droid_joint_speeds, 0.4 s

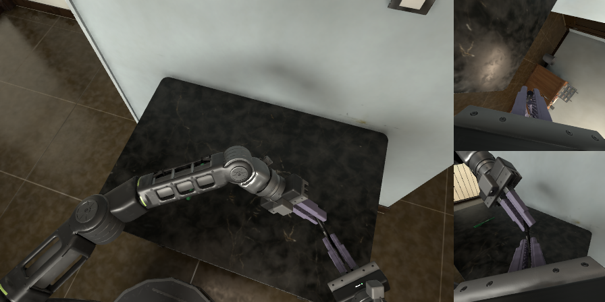R joints 111 81 108 107 127 -57 -66, 497 -435 220, 72 51 -47, 66 -71 26, 9. L joints -13 96 87 45 -69 56 -113, 546 -390 225, -4 -82 -58, 31 -56 77, 13. Torso joints 518. Camera 297 -273 1010, 40 18 -90, 33 -94 -4

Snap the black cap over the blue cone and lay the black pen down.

[0.00, 0.00, 0.00, 0.00, 0.00, 0.00, 0.00, 1.00, -0.02, 0.00, 0.00, -0.03, 0.01, 0.01, -0.01, 0.73, 0.000]
